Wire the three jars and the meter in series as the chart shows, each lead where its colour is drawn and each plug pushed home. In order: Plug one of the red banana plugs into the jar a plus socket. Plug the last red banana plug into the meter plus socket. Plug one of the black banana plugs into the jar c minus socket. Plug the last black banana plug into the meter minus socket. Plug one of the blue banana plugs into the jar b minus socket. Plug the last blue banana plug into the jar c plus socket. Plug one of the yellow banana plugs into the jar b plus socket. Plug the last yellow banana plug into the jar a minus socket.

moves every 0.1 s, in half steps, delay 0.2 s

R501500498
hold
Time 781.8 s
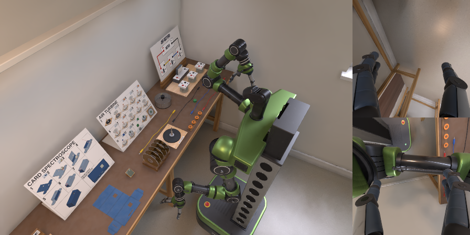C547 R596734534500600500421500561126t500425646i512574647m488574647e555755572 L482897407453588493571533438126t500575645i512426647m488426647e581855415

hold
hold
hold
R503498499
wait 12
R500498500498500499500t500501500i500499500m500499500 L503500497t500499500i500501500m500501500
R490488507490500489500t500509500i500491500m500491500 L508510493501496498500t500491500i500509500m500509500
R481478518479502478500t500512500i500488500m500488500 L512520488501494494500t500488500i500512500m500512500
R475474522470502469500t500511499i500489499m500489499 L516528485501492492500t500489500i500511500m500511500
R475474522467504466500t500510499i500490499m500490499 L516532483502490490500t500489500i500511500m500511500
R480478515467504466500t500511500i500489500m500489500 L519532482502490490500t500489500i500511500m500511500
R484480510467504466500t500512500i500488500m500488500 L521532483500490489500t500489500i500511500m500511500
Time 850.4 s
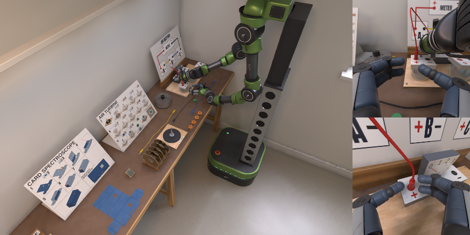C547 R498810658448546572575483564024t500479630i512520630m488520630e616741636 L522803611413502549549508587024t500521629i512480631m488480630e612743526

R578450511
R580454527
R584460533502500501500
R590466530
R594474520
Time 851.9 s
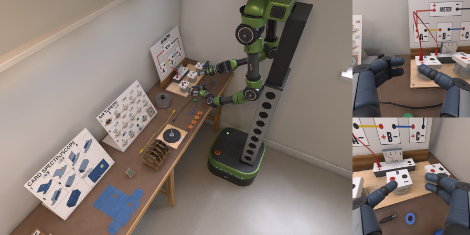C547 R545796657435537567567486573067t500457643i512541643m488541643e673742642 L520801604414498551550517585026t500522630i512479631m488479630e616742529

R513500466507458514500i500502501 L422506439473502516500
R514500465504456511500 L424504424469504515500
R513502462505452504500 L440498409464506512500
R515504461504452500500 L457494400456506509500
R515506463505452494500 L468490400454508505500
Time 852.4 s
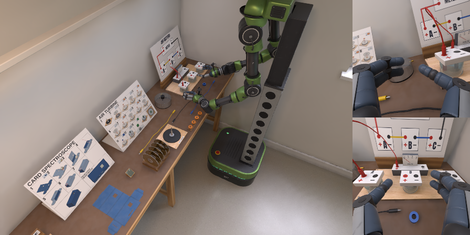C547 R547796649415527545543489589079t500451646i512548647m488547646e680740638 L508802590416497554549540578026t500522630i512479631m488479630e614744541

R514508465505456489500 L478490407451510502500
R512510468505458485500 L485488416452510500500
R509512471506460481500 L491488428451512498500
R504514476507462479500 L497490437452514494500
R503516479511464476500 L504492447453516492500
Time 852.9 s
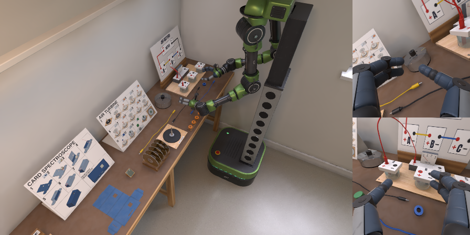C547 R550797640407533515509482598079t500451646i512548647m488547646e680740631 L503800569421517559554566553026t500522630i512479631m488479630e614744547

R500518480512466474500 L511494457454518490500
R498518484512468473500 L515496467455518488500
R499520487515468472500 L510502469456518487500
R498520490516468470500 L498510471458518486500
R497520492518468469500 L485516471459520484500
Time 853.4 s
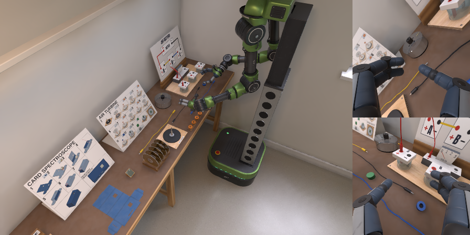C547 R550801636412548498484475596079t500451646i512548647m488547646e673742630 L505800561430540559563573525026t500522630i512479631m488479630e613744548

R494520493519470467500 L476522471458520481500
R494520495521470468500 L470524473459520479500
R494520495522472466500 L471526476459518479500
R494518495522472466500 L472526479460518477500
R495516496525474465500 L474528480460516477500
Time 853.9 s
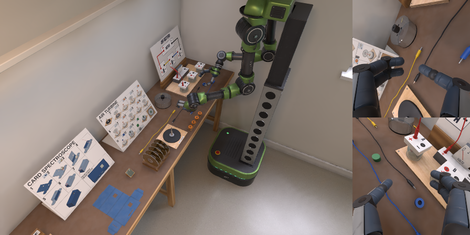C547 R549806635427567488457469585079t500451646i512548647m488547646e663745634 L501805556445565552574567494026t500522630i512479631m488479630e602746544

R495516496525476465500 L473526481462516478500
R495516496527476464500 L475526482462514476500
R495516496527478464500 L477524483462512476500
R495514496529478465500 L477524483462510476500
R495514496529480465500 L477524483462510476500
